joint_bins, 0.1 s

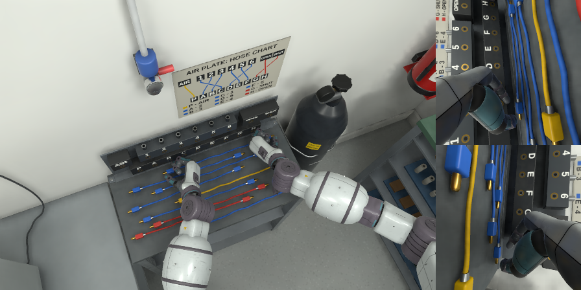R joints 46 37 -58 86 -16 -47 15, 810 -271 799, 55 -61 -57, 77 64 5, 15, tips 21 33 153, 23 83 155, 9 54 93. L joints 33 14 -34 85 -21 -43 -15, 812 118 801, 61 54 -57, -69 72 -5, 18, tips 22 -31 153, 23 -85 155, 9 -55 93. Torso joints 548. Base. Camera 347 153 2059, 36 -17 -92, -37 -93 2

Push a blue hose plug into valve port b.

128 127 128 127 128 128 128 32 128 128 128 128 128 128 128 128 128 128 128 128 127 127 129 128 39 128 128 128 128 128 128 128 128 128 128 128 128 128
